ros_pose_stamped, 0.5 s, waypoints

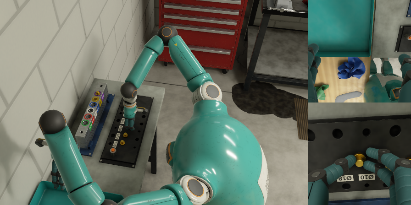R 402 -191 25, -1 3 -100, -6 100 3, 13, tips 0 -15 145, 12 19 147, -12 13 145. L 469 257 335, 0 0 -100, 0 -100 0, 126, tips 0 75 145, 12 -74 147, -12 -74 147. Base. Camera 42 757 1305, 17 -65 -74, -97 -24 -1
right_pose: {position: {x: 0.4016, y: -0.1909, z: 0.0247}, orientation: {x: 0.028, y: -0.999, z: -0.014, w: 0.004}}
right_gripper: {position: 0.0134}
right_thumb: {thumb_x: 0.0000, thumb_y: -0.0146, thumb_z: 0.1446}
right_index: {index_x: 0.0115, index_y: 0.0186, index_z: 0.1468}
right_middle: {middle_x: -0.0115, middle_y: 0.0131, middle_z: 0.1451}
left_pose: {position: {x: 0.4688, y: 0.2569, z: 0.3349}, orientation: {x: 1.000, y: 0.000, z: 0.001, w: 0.001}}
left_gripper: {position: 0.1261}
left_thumb: {thumb_x: 0.0000, thumb_y: 0.0751, thumb_z: 0.1454}
left_index: {index_x: 0.0115, index_y: -0.0741, index_z: 0.1465}
left_middle: {middle_x: -0.0115, middle_y: -0.0741, middle_z: 0.1465}
base: {forward: 0.0000, left: 0.0000, turn_left: 0.000}

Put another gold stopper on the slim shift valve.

right_pose: {position: {x: 0.4016, y: -0.1910, z: 0.0247}, orientation: {x: 0.028, y: -0.999, z: -0.014, w: 0.004}}
right_gripper: {position: 0.0000}
right_thumb: {thumb_x: 0.0000, thumb_y: -0.0062, thumb_z: 0.1437}
right_index: {index_x: 0.0115, index_y: 0.0190, index_z: 0.1469}
right_middle: {middle_x: -0.0115, middle_y: 0.0063, middle_z: 0.1419}
left_pose: {position: {x: 0.4688, y: 0.2569, z: 0.3347}, orientation: {x: 1.000, y: 0.000, z: 0.001, w: 0.001}}
base: {forward: 0.0001, left: -0.0001, turn_left: 0.000}
